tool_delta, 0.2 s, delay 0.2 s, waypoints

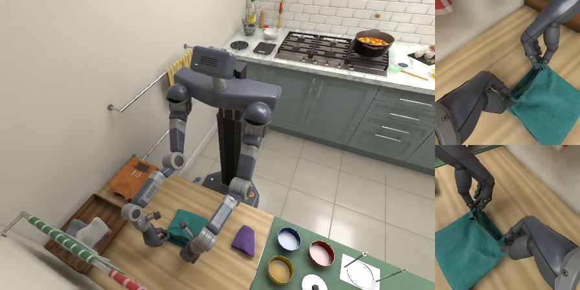R -308 1066 371, 36 85 38, 11 37 -92, 0, tips 15 36 125, 23 50 126, 2 47 126, -13 47 121, -28 48 109. L -189 1064 325, -3 85 52, 69 -36 63, 0, tips 13 -38 125, 20 -52 126, 5 -51 126, -12 -47 121, -27 -49 109. Base. Camera 1899, -4 75 66, 100 6 0

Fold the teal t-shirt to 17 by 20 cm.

R495507502501500501500t503530487i496483493m502492495r500500500l500500500 L495492503498500501500t506470486i499519492m500509495r500499500l500500500 B500500500
